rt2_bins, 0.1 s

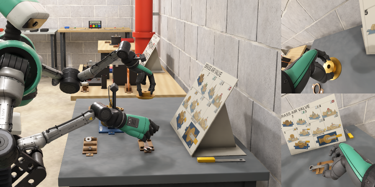R 496 -287 59, 40 69 -60, 86 -50 -1, 17, tips 17 25 107, 17 69 108, 6 44 74, -10 40 66, -21 39 60. L 612 124 115, 1 0 -100, -90 -43 -1, 37, tips 15 -21 124, 24 -74 125, 6 -73 125, -10 -43 56, -22 -42 51. Base. Camera 66 -1832 534, 25 95 -20, 97 -26 0

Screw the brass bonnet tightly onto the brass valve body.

0 128 128 128 128 128 128 210 128 128 128 128 128 128 128 128 128 128 128 128 128 128 128 114 122 134 127 127 132 195 128 128 128 128 128 128 128 128 128 128 128 128 128 128 128 128 128 128
